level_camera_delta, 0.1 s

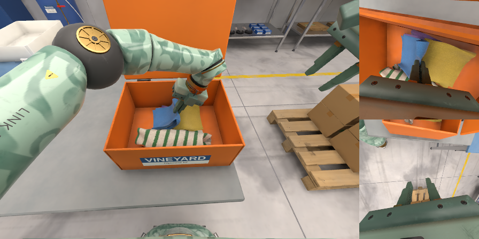R 306 184 263, 0 97 26, -32 -25 91, 35. L -9 400 364, -45 89 -1, 89 45 3, 3. Base. Head 0 52. Camera 467, 0 78 62, 100 0 0

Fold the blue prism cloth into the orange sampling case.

R500500500 L507506500501500501502 B500500500
